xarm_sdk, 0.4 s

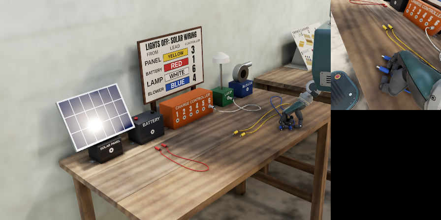R 254 -244 -4, -13 32 -94, 92 40 1, 12, tips 17 28 106, 17 67 108, 6 44 74, -10 41 66, -22 39 60. Base. Camera -142 1358 770, 53 -76 -37, -84 -54 -8
arm.set_servo_cartesian([254.1, -244.5, -4.3, 179.4, -20.3, 114.0])
arm.set_gripper_position(107)
arm.move_thumb(17.4, 28.1, 105.6)
arm.move_index(17.4, 66.7, 107.6)
arm.move_middle(6.5, 43.8, 74.1)
arm.move_ring(-10.1, 40.7, 65.6)
arm.move_little(-21.7, 39.0, 59.7)
base.move(0.0, 0.0, 0.0)

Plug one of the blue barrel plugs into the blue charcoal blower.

arm.set_servo_cartesian([251.9, -245.0, -7.4, 179.5, -20.3, 114.0])
arm.set_gripper_position(110)
arm.move_thumb(17.2, 27.0, 106.4)
arm.move_index(17.4, 65.8, 107.5)
arm.move_middle(6.4, 43.2, 73.6)
arm.move_ring(-10.2, 41.4, 65.0)
arm.move_little(-21.7, 39.4, 59.3)
base.move(0.1, -0.1, 0.0)
